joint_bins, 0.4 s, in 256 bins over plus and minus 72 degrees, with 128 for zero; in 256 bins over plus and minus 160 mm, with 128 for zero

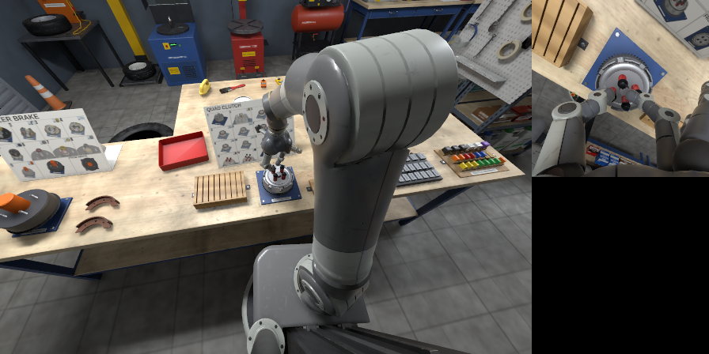R joints -33 12 -23 117 -10 60 39, 496 97 151, 0 0 -100, 66 -75 0, 18, tips 0 -22 176, 30 124 157, 0 19 178, -30 124 157. Torso joints 747. Camera 12 154 746, 58 -2 -82, -4 -100 0

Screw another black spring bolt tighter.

134 129 135 126 125 129 52 30 128 128 128 128 128 128 128 128 128 128 128 128 127
